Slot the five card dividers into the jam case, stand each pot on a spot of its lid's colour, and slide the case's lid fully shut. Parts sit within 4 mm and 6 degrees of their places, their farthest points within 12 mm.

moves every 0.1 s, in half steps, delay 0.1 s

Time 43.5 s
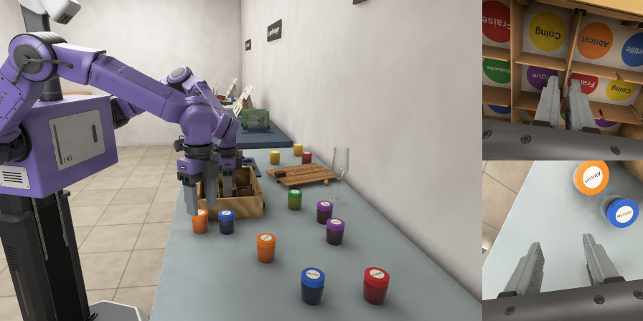C517 R478584424500600500563500577051e401497424 L490603490500600501491499600014e448518556

L500400500e482462514
L499400503e479462513
L496426510
L495456526
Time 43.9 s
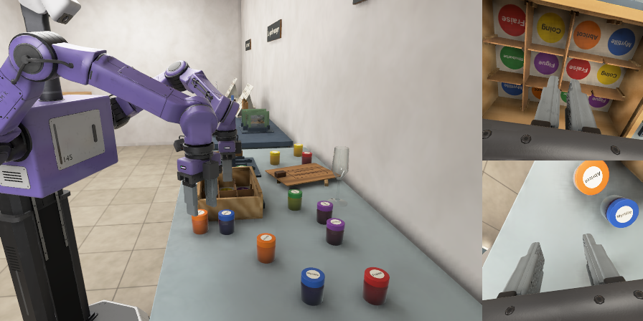C517 R478584424500600500563500577051e401496424 L490589491501600500491500600014e446513558

L491480558
L488492591
L483496622e468498612
L478500641e461508626
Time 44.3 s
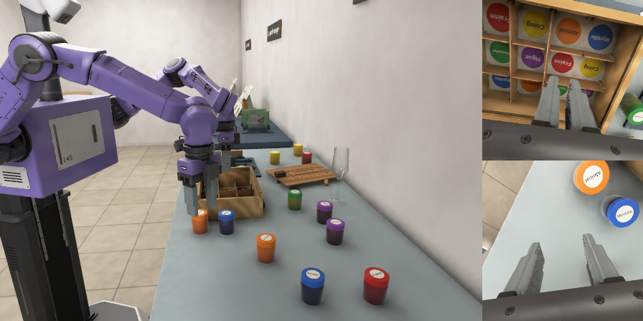C517 R478584424500600500563500577051e401497424 L489585503501600500491500600014e442509569

L476500648e450516633
L476502652e443524631
L476502652e436534628
L476502652e429544622
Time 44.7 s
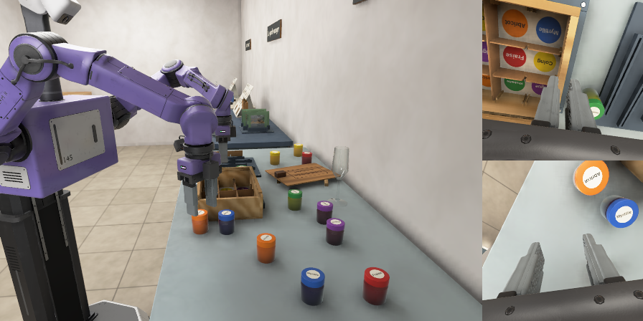C517 R478584424500600500563500577051e401497424 L485585523501600500490500600014e436511585

L476500652501498502500e426558615
L476500652
L476502652
L476502652e417614592
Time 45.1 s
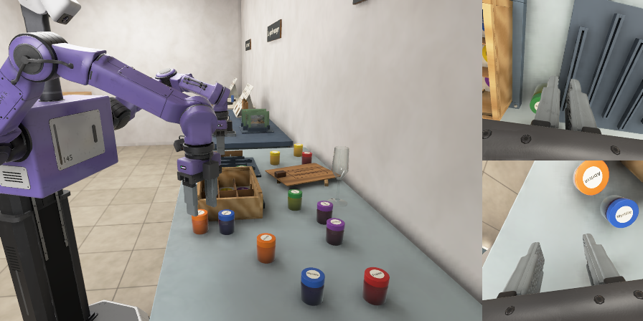C517 R478584424500600500563500577051e401497424 L481585550501600499490501599014e420523609

L475504651e421638577
L476504652
L477504654
L477502656e432620524
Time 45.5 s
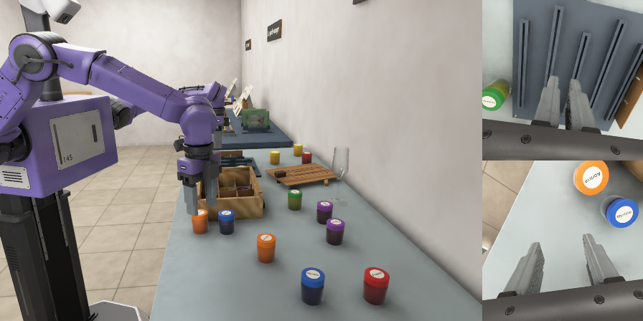C517 R478584424500600500563500577051e401497424 L477585571501600499490501599014e411540618

L477502654e434596514
L477504650e441570509
L479516629e448550506
L483530602e460536503
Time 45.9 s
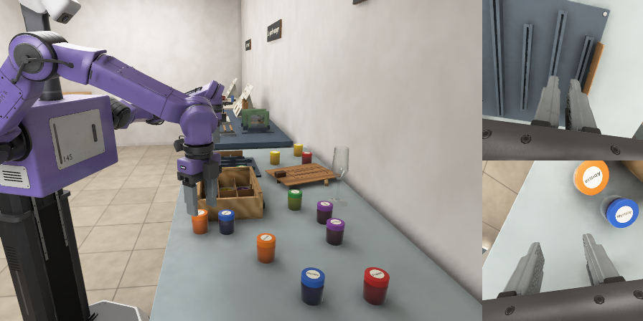C517 R478584424500600500563500577051e401497424 L473586597501600499490501599014e398559621

L490542565
L495548535
L497538514
hold
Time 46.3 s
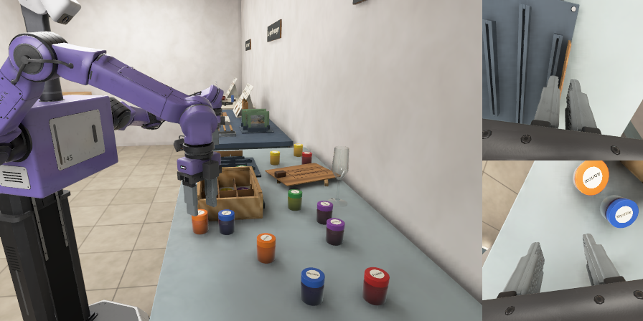C517 R478584424500600500563500577051e401497424 L472592605500600500490500599014e394563621

hold
hold
hold
L513506501
L529512503500498500500
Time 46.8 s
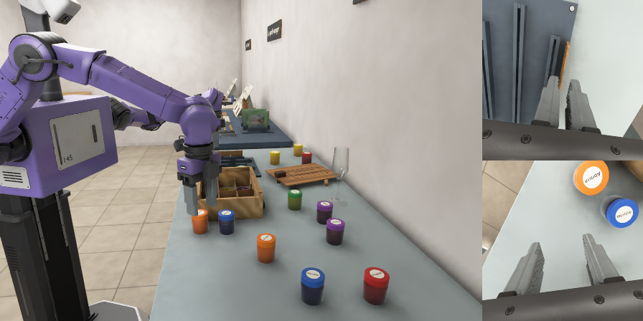C517 R478584424500600500563500577051e401497424 L472593605500600500490500599014e394564621

L543518504
L549524504
L543530504
L532534504
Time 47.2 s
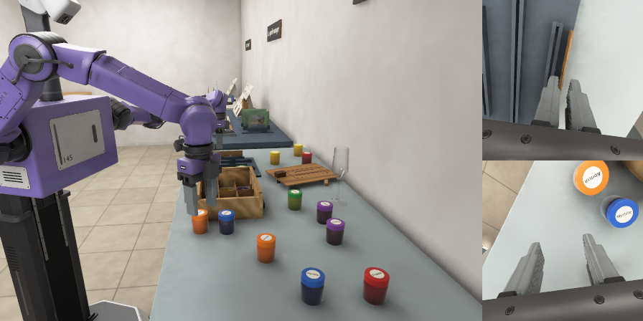C517 R478584424500600500563500577051e401497424 L478597606500600500489500599014e399560621

L519534503
L509532501
L503522501e496498502
hold
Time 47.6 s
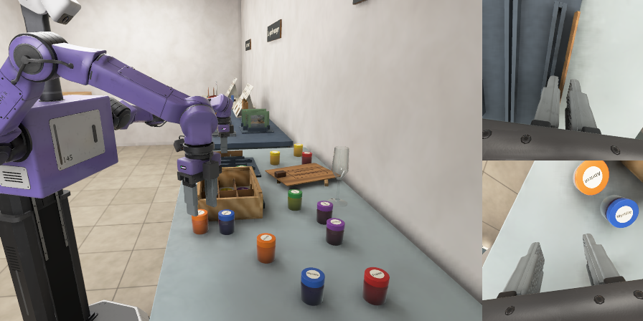C517 R478584424500600500563500577051e401497424 L482602606500600500489500599014e400559621

L500504500
L499502498500500500486
hold
hold
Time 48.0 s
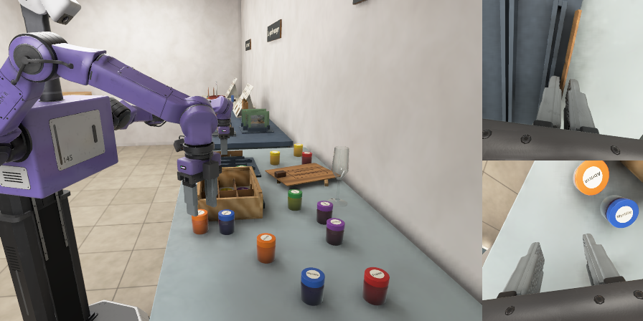C517 R478584424500600500563500577051e401497424 L482603606500600500489500599002e400558621

L500500500
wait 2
L500474500
L501446497
L502410484
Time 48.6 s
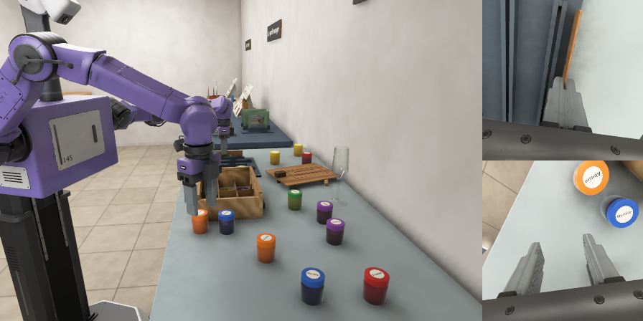C517 R478584424500600500563500577051e401497424 L482602606500600500489500599002e400558621

L501390465
L503388434500500500500
L505400407
L506428383
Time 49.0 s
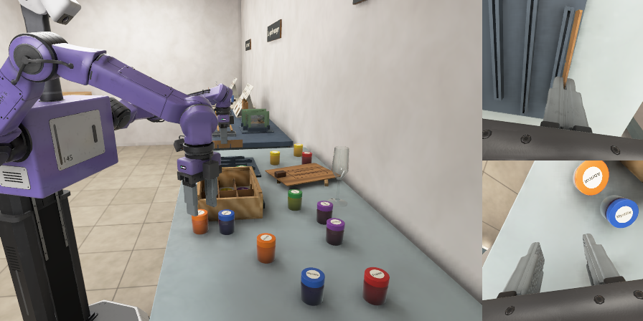C517 R478584424500600500563500577051e401497424 L482585600500600500488500599002e404550621

L508456365
L508480354
L508492350
L508500350
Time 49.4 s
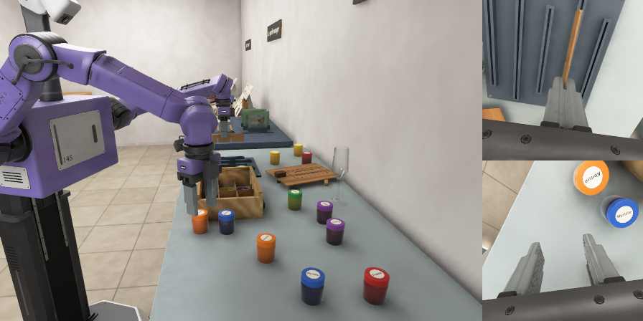C517 R478584424500600500563500577051e401497424 L484578579500600501489499599002e412538617

L508502350497502499500
L507502348
L509502347
L509500347
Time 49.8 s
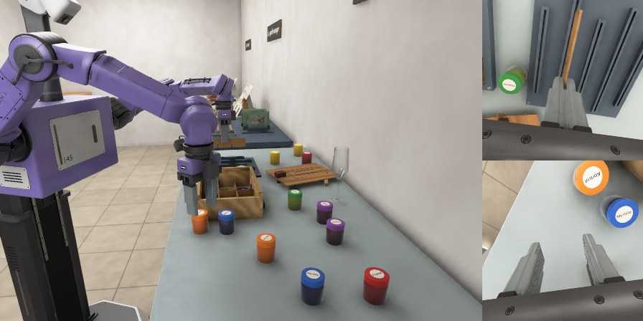C517 R478584424500600500563500577051e401497424 L485578556500600501489499599002e423525608

L509500347e567440410
L509500347e566450402
L510502349e564460396
L510502349e559466390
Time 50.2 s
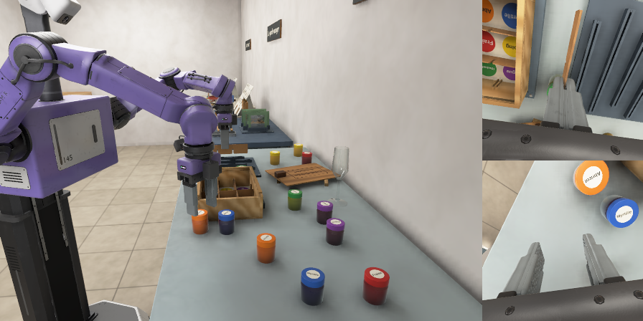C517 R478584424500600500563500577051e401497424 L487578532500600501489499599002e433516593

L510502355e552474390
L508508376e542484403
L506516405497502499500e532496424
L504528440e522506452
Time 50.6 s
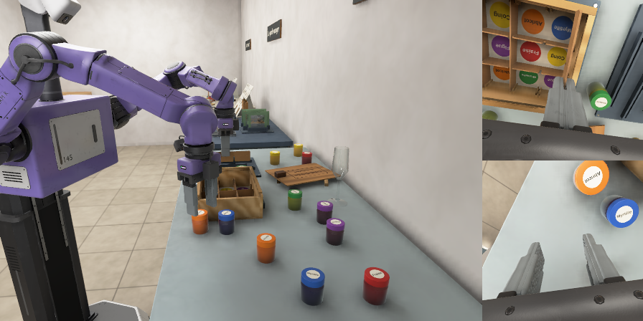C517 R478584424500600500563500577051e401496424 L488578512500600501489499599002e440513580

L503538471e514512477
L503532490e510512492
Le506508498
hold
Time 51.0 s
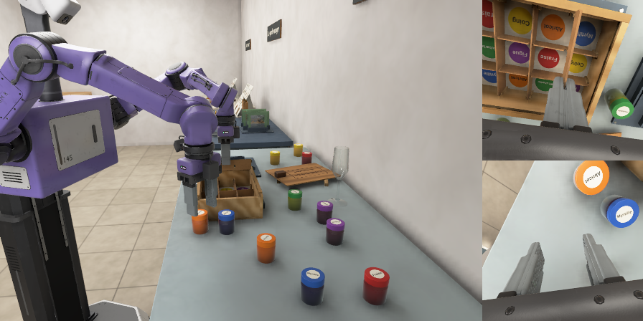C517 R478584424500600500563500577051e401497424 L489583505500600500490500600002e443514574

hold
hold
L501508502502500499500
L501518502
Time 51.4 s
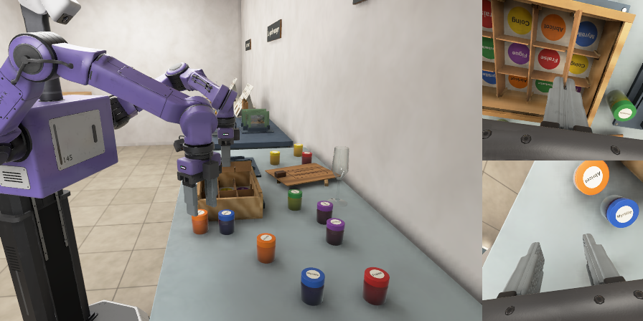C517 R478584424500600500563500577051e401497424 L489584505500600500490500600002e443514574

L499532503
L498540501
L500544500
L500546500
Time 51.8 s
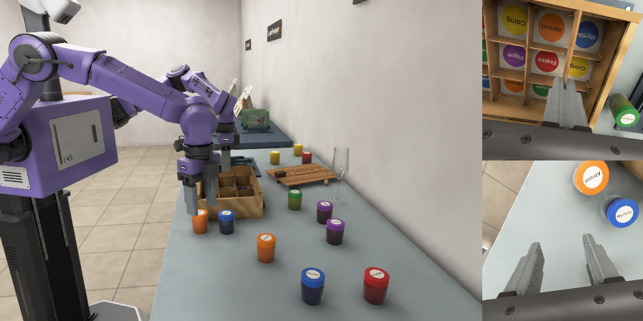C517 R478584424500600500563500577051e401497424 L489590505501600500490500600002e444516573

L500542500e510520498
L500538500e509520501
L500532500e509520501
L498528501
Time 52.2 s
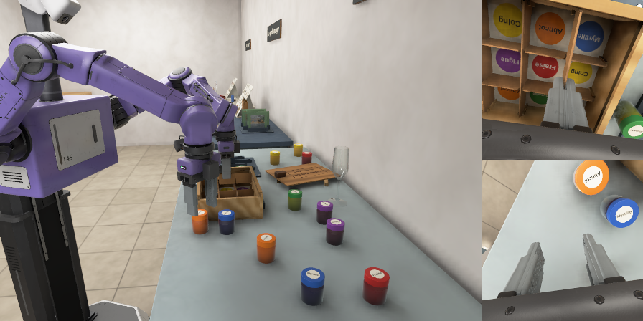C517 R478584424500600500563500577051e401497424 L489595505501600501490500600002e445518573

L498526501
L498526501
L500526500
L500526500
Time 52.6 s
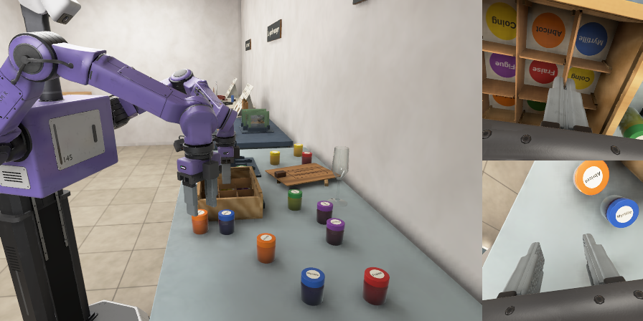C517 R478584424500600500563500577051e401497424 L489600505501600500490500600002e446521573

L500526500
L500524500
L500518500
hold
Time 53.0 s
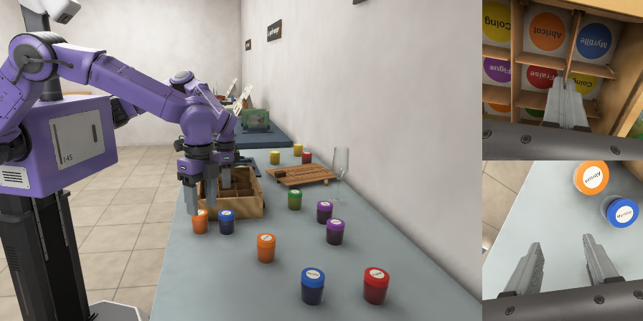C517 R478584424500600500563500577051e401497424 L489604505500600500490500600002e447522572

L500506500500500500500
hold
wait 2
L502504499
L502502499500500500512
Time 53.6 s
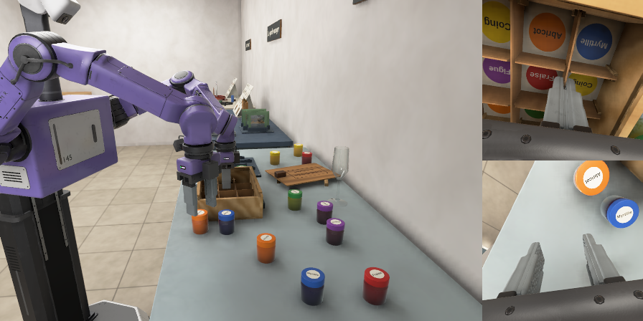C517 R478584424500600500563500577051e401497424 L489604505500600500490500600002e447522572

hold
hold
hold
R501500502 L498490501
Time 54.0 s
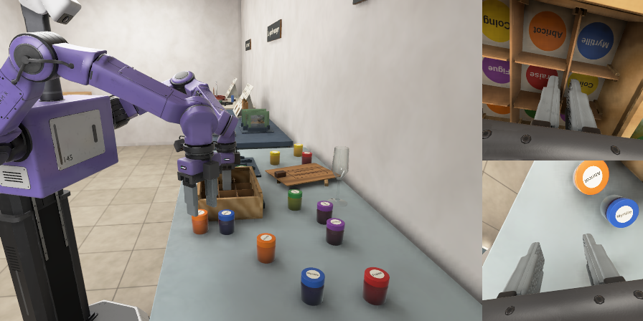C517 R478584424500600500563500577051e401497424 L489604505500600500490500600014e447522572

R509504511 L498458501
R521510526 L500422500e486472508
R536516546 L500398500e481462508
R549520562 L501398502500502500500e481464508
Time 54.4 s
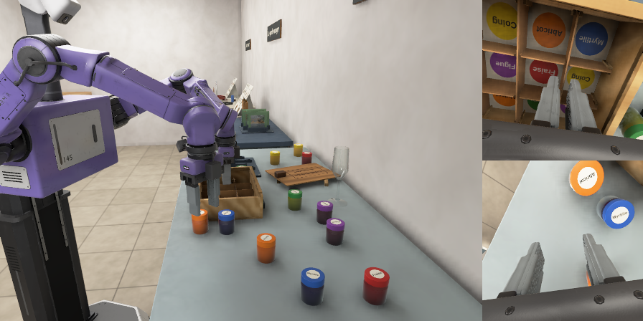C517 R481585427500600500563500577051e403499426 L489595505500600500490500600014e445518573

R557524572 L503424514500506500500e485474511
R560526573 L511452528500512500537e489490520
R554526564 L523478556501524502500e488508539
R543520554 L533490581500534500500e489522552
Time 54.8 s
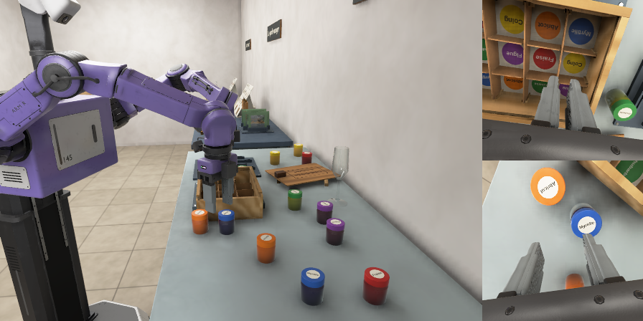C517 R489589437500600500563501577051e409506430 L490585507501600500494500600014e443515575

R527512534 L540498603500542500500e485530564
L542500614500548500500e480534568
L544500618500550500500e479536565
L545500620502552499500e478536558
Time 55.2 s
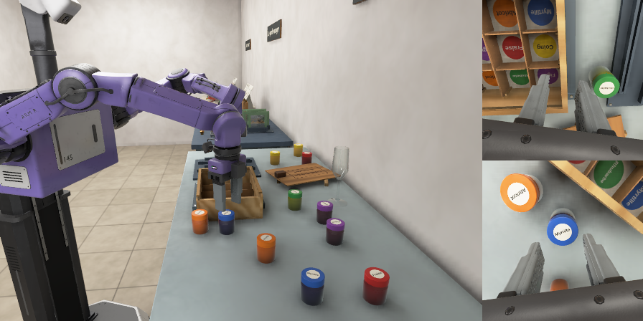C517 R493591443500600500563500577051e413513434 L497584525500600500520500598051e440521587

L545500622502552499500e479536554
R500500500 L546500624502552499500e482534546
L546500624502552499500e481532542
L545502622502552499500e487526531
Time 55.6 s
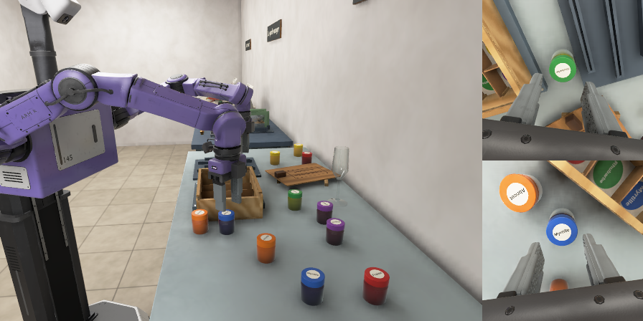C517 R493591443500600500563500577051e413513434 L504584545501600500547500588051e436526595

L547502621502550499500e487526527
L545500616500548500500e491526521
L540500603500542500500
L530500585500536500500
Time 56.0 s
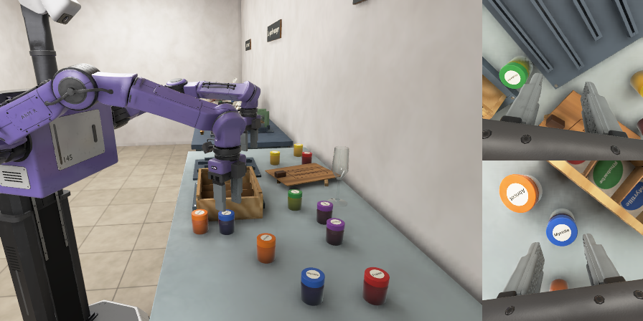C517 R493591443500600500563500577051e413513434 L510584561500600500567500575051e435529598

R500500500 L518500555502524499500
hold
hold
hold
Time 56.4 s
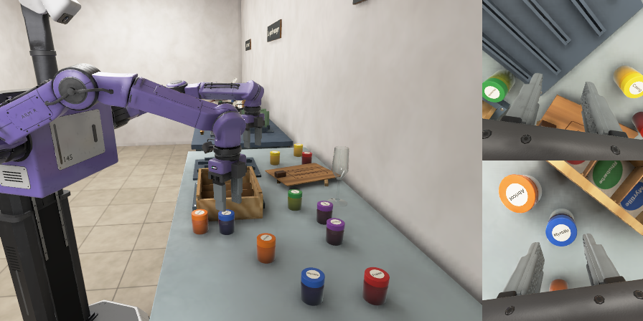C517 R493591443500600500563500577051e413513434 L513584570500600500576500565051e434531599

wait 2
R500510500
R500522500
R500532500
R502536499
